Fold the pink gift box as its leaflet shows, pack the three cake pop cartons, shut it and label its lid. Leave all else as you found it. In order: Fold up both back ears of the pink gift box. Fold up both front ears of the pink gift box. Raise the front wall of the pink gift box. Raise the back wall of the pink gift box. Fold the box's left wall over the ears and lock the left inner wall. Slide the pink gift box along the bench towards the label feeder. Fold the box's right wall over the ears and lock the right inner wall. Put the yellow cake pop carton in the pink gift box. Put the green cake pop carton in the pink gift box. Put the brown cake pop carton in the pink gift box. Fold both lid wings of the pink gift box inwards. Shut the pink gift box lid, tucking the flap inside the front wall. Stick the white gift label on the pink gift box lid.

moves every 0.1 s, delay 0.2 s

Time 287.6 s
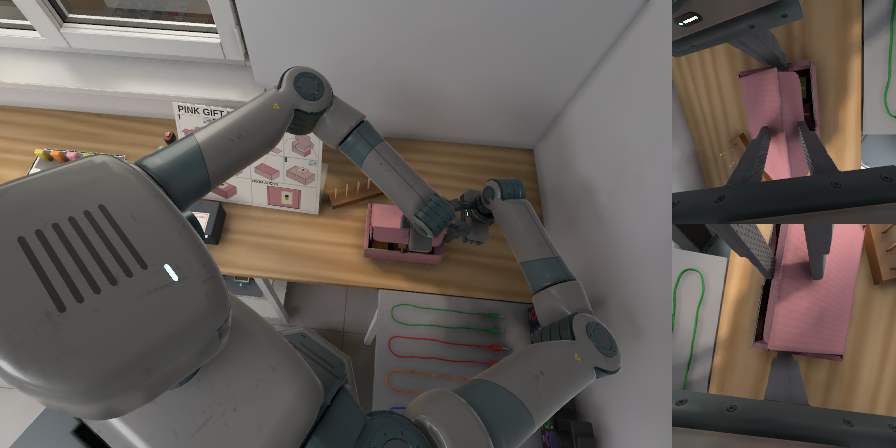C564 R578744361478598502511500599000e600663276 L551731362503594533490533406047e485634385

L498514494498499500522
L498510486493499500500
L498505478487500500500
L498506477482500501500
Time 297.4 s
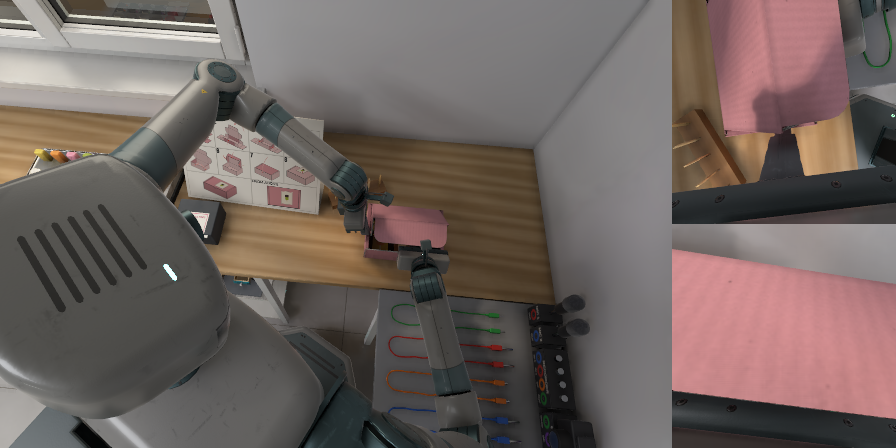C564 R561754373510554584599500488000e562712233 L522744368522598497488500401000e438648408

R499480491518500498500
R497479474513500499500
R496477458
R495476448
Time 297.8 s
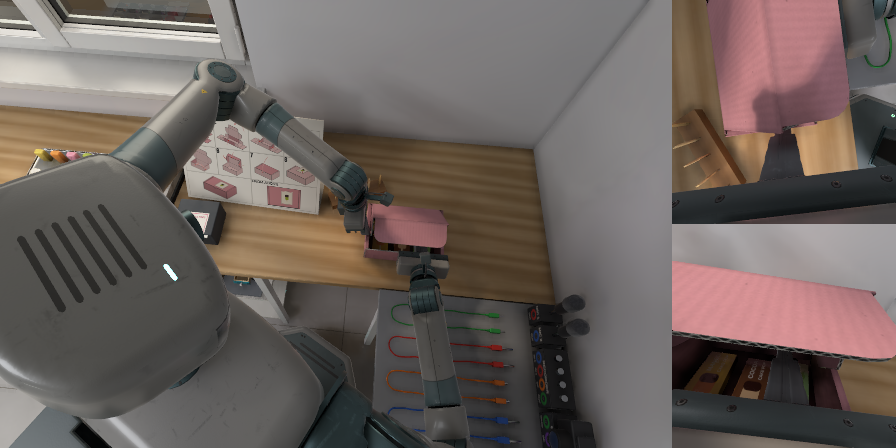C564 R561747373511535593599501488000e555715227 L522744368522598497488500401000e438648408

R495475444
R494475442501500500500
R495479454
R497487473
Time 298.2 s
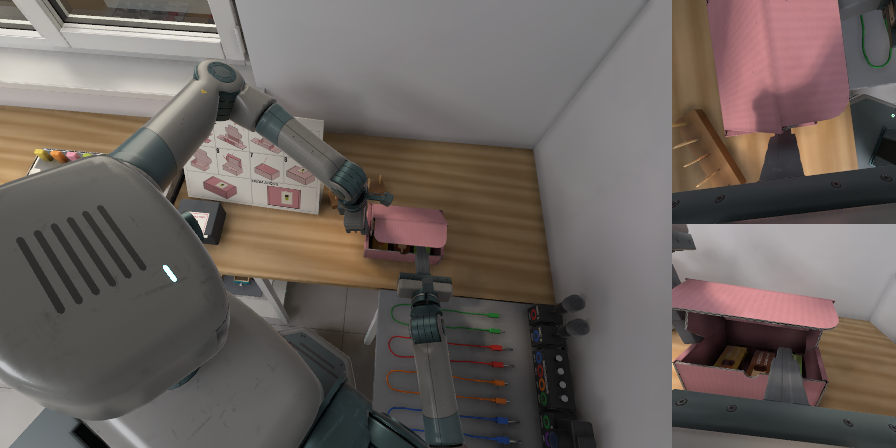C564 R559739355511532594599501488000e552713210 L522744368522598497488500401000e438648408

hold
hold
hold
hold
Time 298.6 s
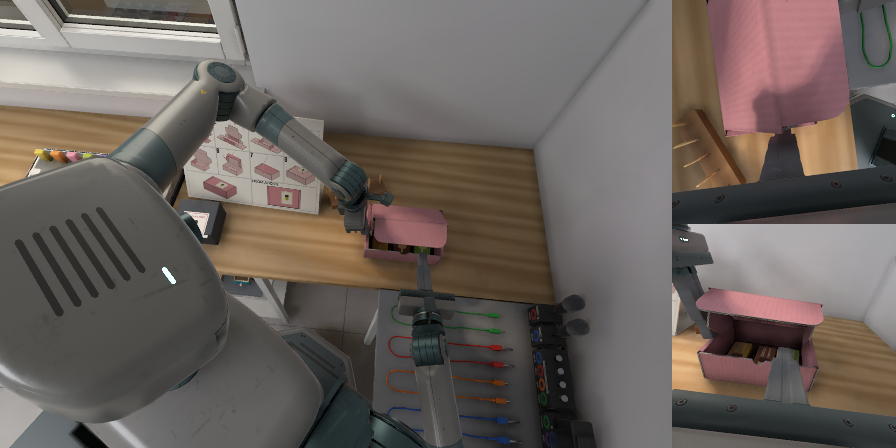C564 R558735346511531594599501488000e551709198 L522744368522598497488500401000e438648408

R500500503
R506501520502501499500
R512503539504501499500
R517505552506501499500
R519505552506501499500
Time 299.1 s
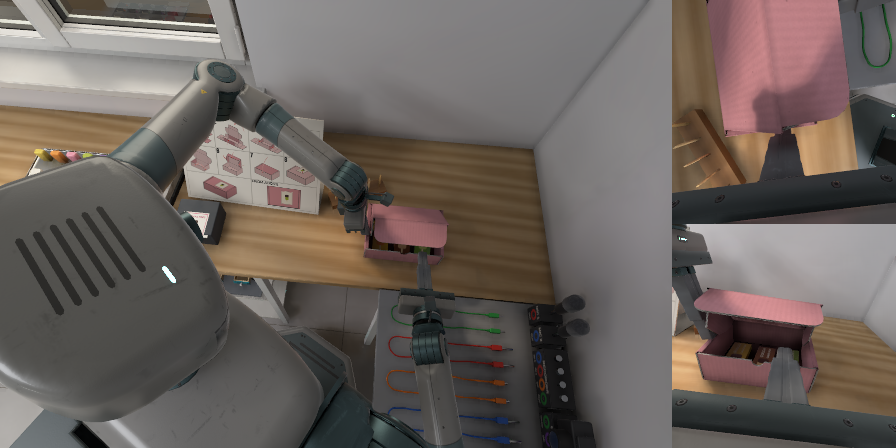C564 R559735348512531594599500488000e551710199 L522744368522598497488500401000e438648408

R519503536
R518501518
R517500505
R516500500
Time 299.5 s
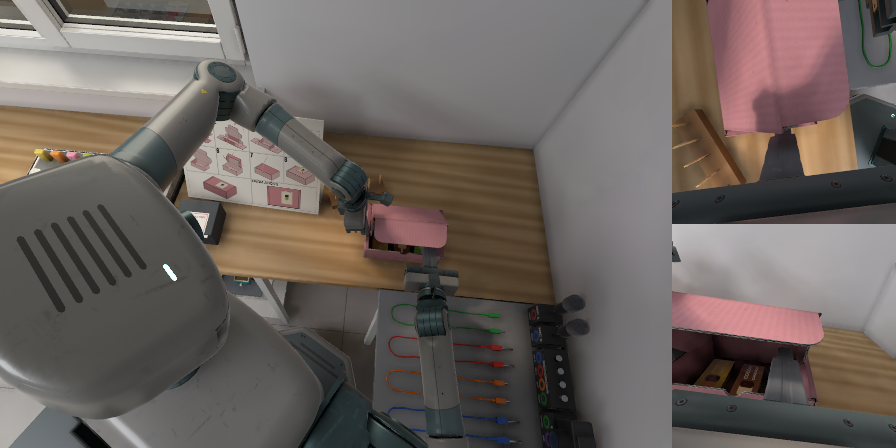C564 R566737364513524596599500487000e552714215 L522744368522598497488500401000e438648408

R511500499
R506500500
hold
R499499500
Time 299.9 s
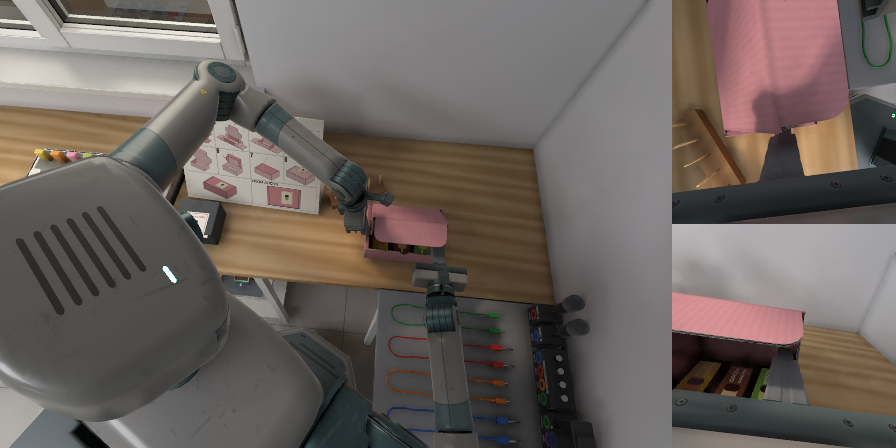C564 R571737365513524596599500486000e556713216 L522744368522598497488500401000e438648408

R491499499
R482498494
R475496478
R474493463
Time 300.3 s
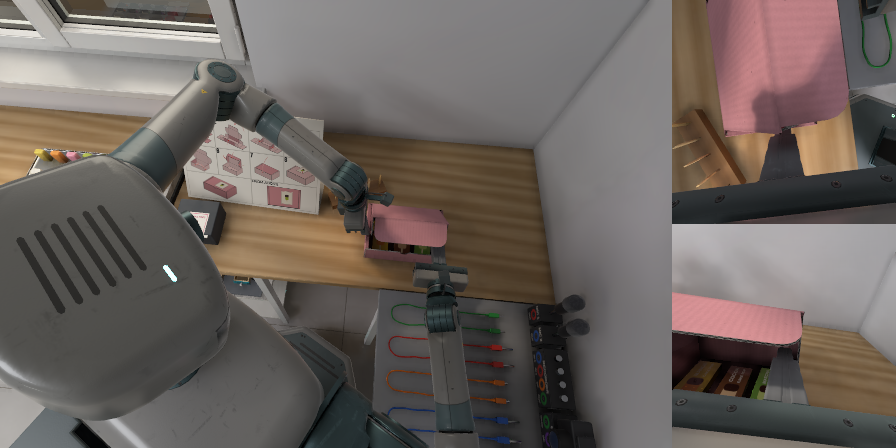C564 R570737365513524596599500486000e556713216 L522744368522598497488500401000e438648408

R482493467
R490495481
hold
hold
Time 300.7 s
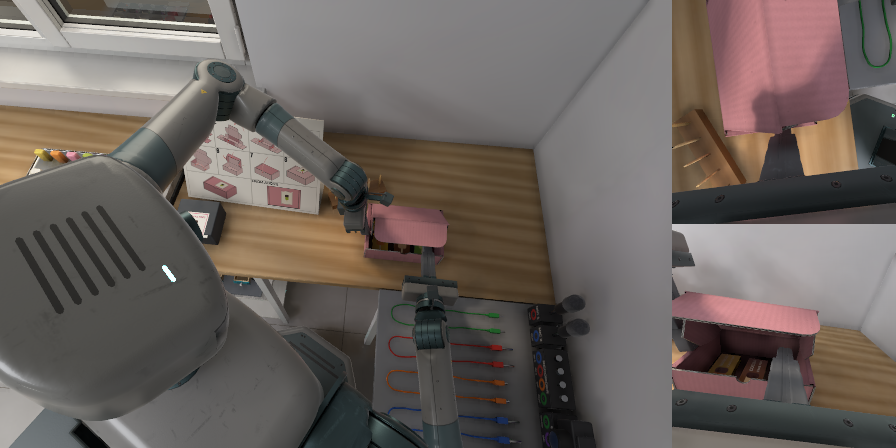C564 R562735355513524596599500486000e549713206 L522744368522598497488500401000e438648408

hold
hold
R497493480494499501500e518486485
R495484464488499502500e534473474
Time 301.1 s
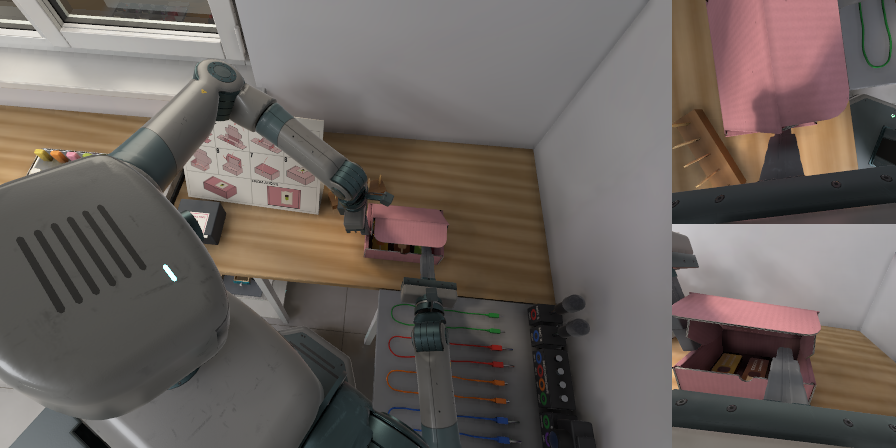C564 R562735355513524596599500486000e549713205 L522744368522598497488500401000e438648408

R495472461480499502500e552464482
R495463471475499502500e562465506
R492457486474493498500e568466530
R489456499476484492500e563471546
